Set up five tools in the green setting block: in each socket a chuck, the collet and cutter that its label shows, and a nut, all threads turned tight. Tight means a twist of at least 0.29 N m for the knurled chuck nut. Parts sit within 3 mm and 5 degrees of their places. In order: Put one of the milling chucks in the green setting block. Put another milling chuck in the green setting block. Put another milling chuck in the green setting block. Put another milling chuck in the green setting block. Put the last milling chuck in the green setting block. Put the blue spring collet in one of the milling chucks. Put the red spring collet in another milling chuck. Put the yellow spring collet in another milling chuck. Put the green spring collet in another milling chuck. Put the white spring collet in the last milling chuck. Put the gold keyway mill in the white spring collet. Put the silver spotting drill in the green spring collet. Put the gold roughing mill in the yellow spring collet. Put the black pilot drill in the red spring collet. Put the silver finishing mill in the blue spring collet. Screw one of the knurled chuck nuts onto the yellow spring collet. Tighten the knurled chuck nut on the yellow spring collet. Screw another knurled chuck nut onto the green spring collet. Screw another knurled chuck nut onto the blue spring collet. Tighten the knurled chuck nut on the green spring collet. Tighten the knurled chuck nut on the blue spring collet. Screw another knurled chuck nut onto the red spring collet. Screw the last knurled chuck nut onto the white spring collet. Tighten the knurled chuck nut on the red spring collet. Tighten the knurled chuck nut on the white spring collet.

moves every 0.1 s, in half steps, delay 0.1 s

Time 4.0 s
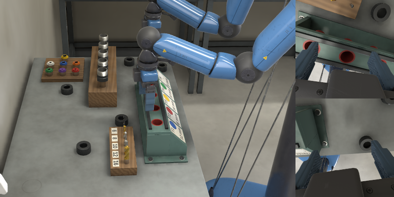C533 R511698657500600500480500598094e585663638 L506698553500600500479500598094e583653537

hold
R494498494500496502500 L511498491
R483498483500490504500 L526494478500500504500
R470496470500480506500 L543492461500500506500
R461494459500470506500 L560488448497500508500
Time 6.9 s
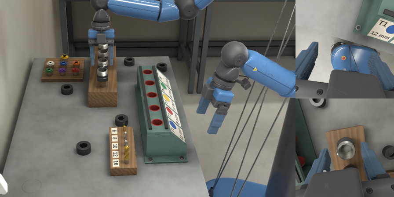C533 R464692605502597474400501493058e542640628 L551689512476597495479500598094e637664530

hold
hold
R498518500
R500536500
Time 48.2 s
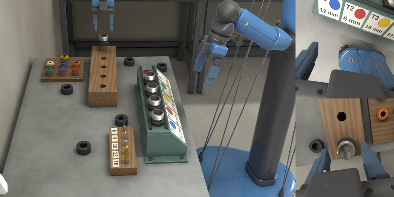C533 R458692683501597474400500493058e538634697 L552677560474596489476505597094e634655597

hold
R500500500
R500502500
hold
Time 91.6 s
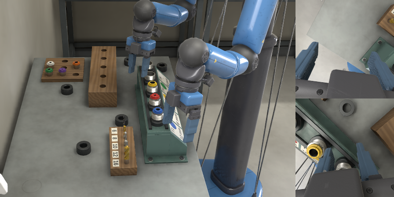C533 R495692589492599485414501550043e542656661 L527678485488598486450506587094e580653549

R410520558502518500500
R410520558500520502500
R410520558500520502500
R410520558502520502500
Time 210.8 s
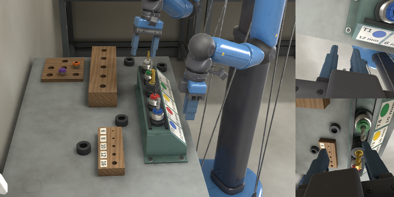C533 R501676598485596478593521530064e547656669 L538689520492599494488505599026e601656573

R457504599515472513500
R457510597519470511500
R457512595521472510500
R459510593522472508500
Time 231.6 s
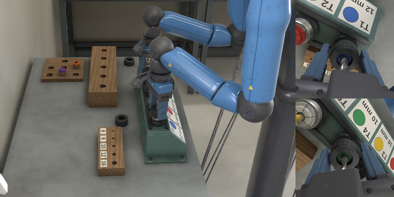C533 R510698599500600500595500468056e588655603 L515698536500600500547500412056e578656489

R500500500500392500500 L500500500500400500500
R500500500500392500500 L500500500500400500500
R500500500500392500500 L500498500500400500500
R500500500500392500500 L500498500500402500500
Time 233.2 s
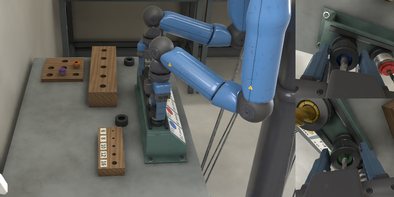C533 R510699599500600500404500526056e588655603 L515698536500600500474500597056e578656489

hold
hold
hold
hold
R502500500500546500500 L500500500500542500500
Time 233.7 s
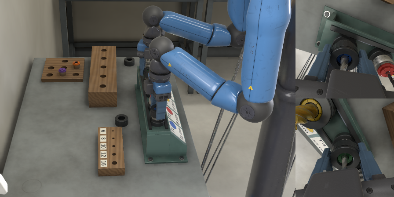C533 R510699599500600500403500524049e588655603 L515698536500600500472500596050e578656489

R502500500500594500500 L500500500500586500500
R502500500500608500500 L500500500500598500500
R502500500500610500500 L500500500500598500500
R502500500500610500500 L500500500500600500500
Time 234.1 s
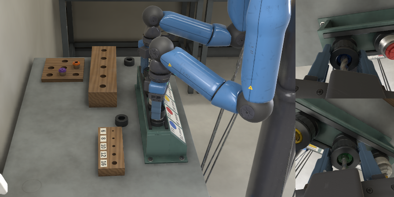C533 R509699599500600500438500579049e588655603 L515698536500600500531500595050e578656489

R502500500500608500500 L500500500500600500500
R502500500500610500500 L500500500500600500500
R502500500500610500500 L500500500500600500500
R502500500500608500500 L500500500500600500500
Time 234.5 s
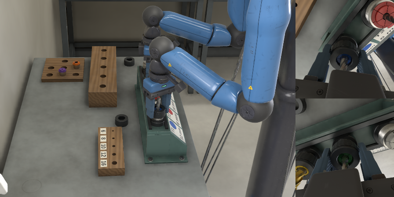C533 R509699599500600500517500599049e588655603 L515698536500600500588500547050e578656489

R502500498500610500500 L500500500500600500500
R502500498500610500500 L500500500500598500500
R502500498500608500500 L500500500500600500500
R502500498500608500500 L500500500500600500500
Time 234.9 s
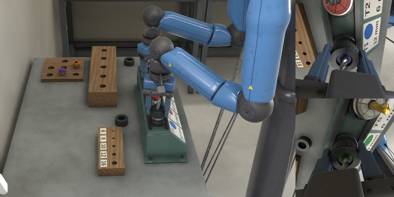C533 R509699600500600500584500554049e588655603 L516698536500600500596500473050e578656489

R502500498500610500500 L500500500500600500500
R500500498500610500500 L500500500500600500500
R500500498500610500500 L500500500500600500500
R500500498500608500500 L500500500500598500500
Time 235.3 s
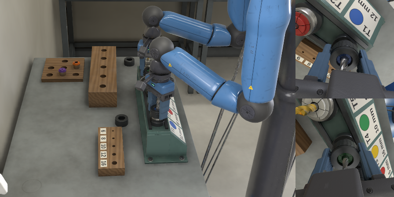C533 R510699600500600500596500473049e588655603 L516699536500600500550500413050e578656489

R500500498500608500500 L500500500500598500500
R500500498500610500500 L498500500500600500500
R500500498500602500510 L498500500500594500510
R500500498500564500507 L500500500500558500507
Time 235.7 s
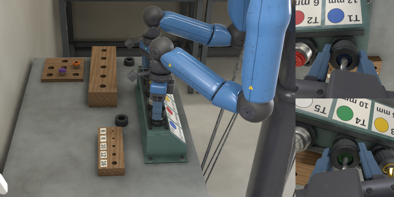C533 R510699599500600500545500411049e588655603 L516699536500600500477500403050e578656489

R500500500500516500500 L500500500500514500500
R500500500500460500500 L500500500500462500500
R500500500500414500500 L500500500500420500500
R500500500500394500500 L500498500500404500500
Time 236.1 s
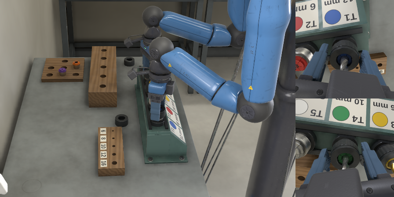C533 R510699599500600500550500413057e588655603 L515699536500600500482500402057e578656489

R500500500500390500500 L500498500500402500500
R500500500500390500500 L500500500500400500500
R500498500500392500500 L500500500500400500500
R500498500500392500500 L500500500500402500500
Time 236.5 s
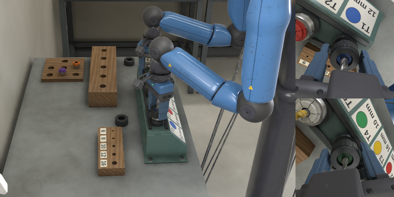C533 R510699599500600500598500479056e588655603 L515699536500600500555500416057e578656489

R500500500500392500500 L500500500500402500500
R500500500500390500500 L500500500500400500500
R500500500500390500500 L500500500500400500500
R500500500500392500500 L500500500500400500500
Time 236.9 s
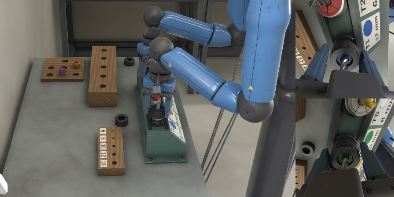C533 R510699599500600500581500558056e588655603 L515699536500600500597500477057e578656489

R500500500500392500500 L500498500500402500500
R500500500500392500500 L500498500500402500500
R500500500500392500500 L500500500500400500500
R502500500500390500500 L500500500500400500500
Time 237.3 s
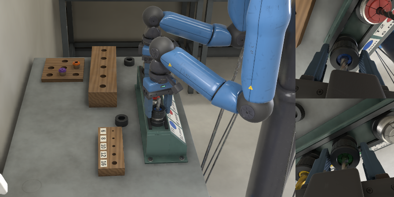C533 R510699599500600500512500599056e588655603 L515698536500600500586500551057e578656489

R502498500500390500500 L500500500502402500500
R500498500502392500500 L500500500502402500500
R500500500502392500500 L502500500500400500500
R500500498500392498500 L500498500500400500500
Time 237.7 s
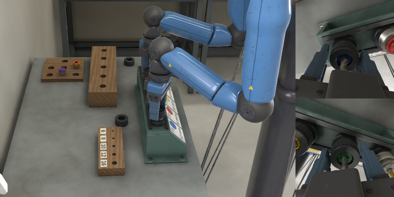C533 R510699599500600500434500575056e588655603 L515699536500600500527500596057e578656489

R500500500500398498483 L500498500500408500483
R498500500500436500500 L500500500500442500500
R500500500500476502500 L500500500500478500500
hold
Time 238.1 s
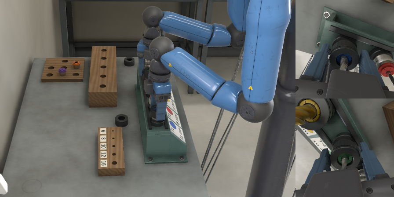C533 R509699599500600500403500525054e588655603 L515699536500600500473500596054e578656489

R500498500500500500500
hold
hold
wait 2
R500498500500546500500 L500500500500542500500
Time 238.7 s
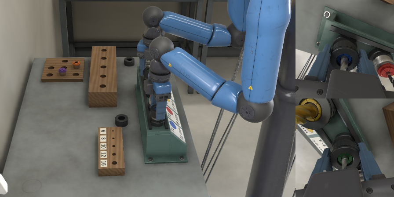C533 R510699599500600500403500524049e588655603 L515699536500600500472500596049e578656489

R500498500500594500500 L500500500500586500500
R500498500500608500500 L500500500500598500500
R502498500500608500500 L500500500500598500500
R502498500500610500500 L500500500500600500500
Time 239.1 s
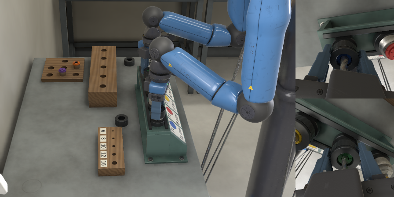C533 R510699599500600500438500578049e588655603 L515699536500600500531500595049e578656489

R502498500500610500500 L500500500500600500500
R502498500500608500500 L500500500500600500500
R502498500500608500500 L500500500500600500500
R502498500500610500500 L500500500500600500500
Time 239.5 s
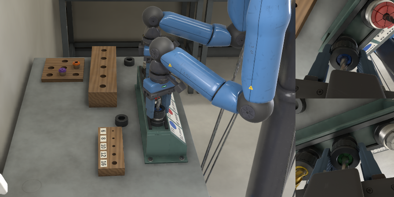C533 R510699599500600500517500599049e588655603 L515699536500600500589500546049e578656489

R502498500500610500500 L500500498500600500500
R500498500500608500500 L500500498500600500500
R500498500500608500500 L500500500500598500500
R502498498500608500500 L500500500500598500500
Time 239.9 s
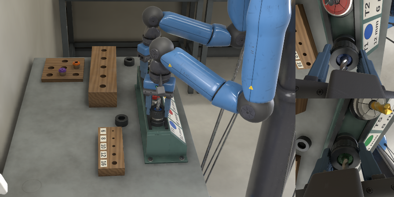C533 R510699599500600500584500554049e588655603 L516699536500600500596500472049e579656489

R500498498500610500500 L498500500500600500500
R500498498500610500500 L498500500500600502500
R500498500500608500500 L498500500500600502500
R500498500500608500500 L498500500500600502500
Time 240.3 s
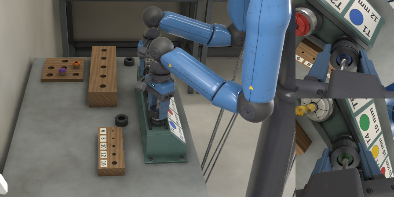C533 R510699599500600500596500473049e588655603 L516699536500600500550500414049e578656489

R500498500500610500500 L498500500500600502500
R500498500500610500500 L498500500500598502500
R500498500500602500510 L498500500500592502510
R500498500500564500507 L498500500500558502507
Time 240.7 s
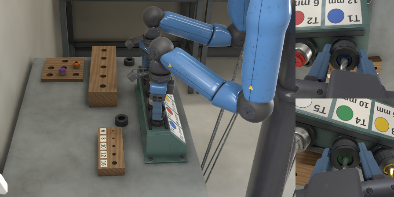C533 R510699599500600500545500411049e588655603 L516699536500600500477500403049e578656489

R500498500500516500500 L498500500500516502500
R500498500500458500500 L498500500500462502500
R500498500500412500500 L498500500500420500500
R500500500500394500500 L500500500500404500500
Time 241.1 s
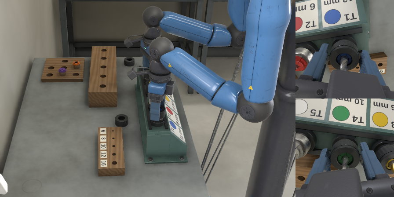C533 R510699599500600500550500413056e588655603 L515699536500600500481500402056e578656489

R500500500500392500500 L502498500500400500500
R500500500500390500500 L502498500500400500500
R500500500500390500500 L500500500500400500500
R502500500500392500500 L500500500500400500500
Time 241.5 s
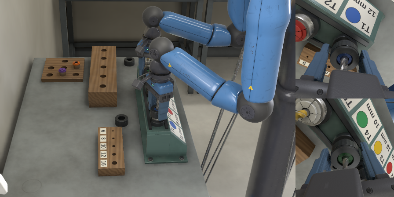C533 R510699599500600500598500479056e588655603 L515699536500600500554500416056e578656489

R500500500500392500500 L500500500500402500500
R500500500500392500500 L500500500500402500500
R500500500500392500500 L500500500500400500500
R500498500500392500500 L500500500500400500500
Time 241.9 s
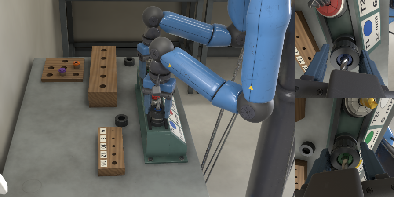C533 R510699599500600500581500558056e588655603 L515699536500600500597500477056e578656489

R500498500500390500500 L500498500500402500500
R500500500500390500500 L502498500500402500500
R500500500500392500500 L500500500500400500500
R500500500502392500500 L500500500500400500500
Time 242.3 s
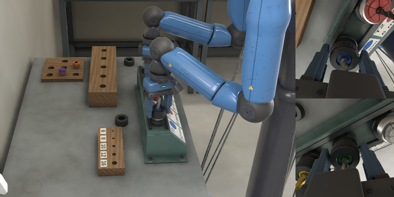C533 R510699599500600500511500599056e588655603 L516699536500600500586500551056e578656489

R500500500502392500500 L500500500500402500500
R502500498500390500500 L500500500502402500500
R502498500500398500483 L500500500502406500483
R500498500500436500500 L500498500500440500500
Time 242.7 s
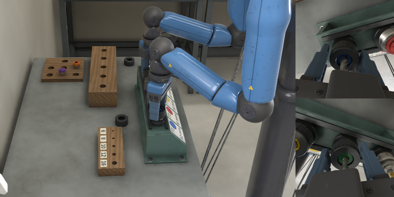C533 R510699599500600500434500575056e588655603 L515699536500600500528500596056e578656489

R500500500500476500500 L500498500500478500500
L500500500
hold
hold
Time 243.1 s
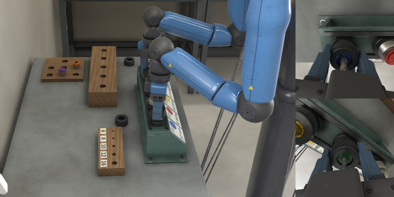C533 R510699599500600500421500561049e588655603 L515699536500600500510500599050e579656489

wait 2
R500500500500548500500 L500500500500544500500
R500500500500594500500 L500500500500586500500
R500500500500606500500 L500500500500598500500
R500500500500608500500 L500500500498598500500
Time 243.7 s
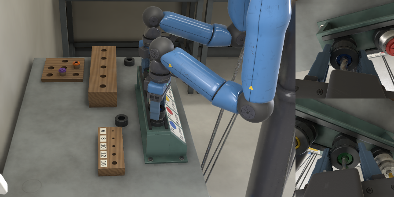C533 R510699599500600500447500585049e588655603 L515699536500600500541500591049e578656489

R500500500500610500500 L500500500498598500500
R500500500500608500500 L500500498500600500500
R500500500500608500500 L500500498500600500500
R500500500500610500500 L500500500500598502500
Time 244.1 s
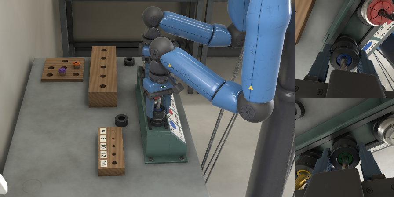C533 R510699599500600500527500596049e588655603 L515699536500600501593500537049e578656489

R500500500500610500500 L500500500500600502500
R500500500500608500500 L498500500500600500500
R500500500500608500500 L498500500500600502500
R500500500500610500500 L498500500500600502500
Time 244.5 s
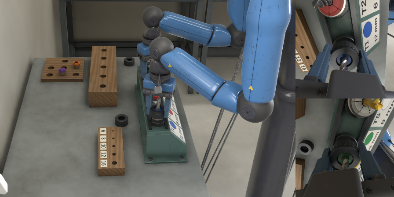C533 R510699599500600500589500545049e588655603 L516699536501600500593500463049e578656489

R500500500500610500500 L498500500500598502500
R502500500500608500500 L498500500500598502500
R502500500500608500500 L498500500500600502500
R502500500500610500500 L498500500500600502500
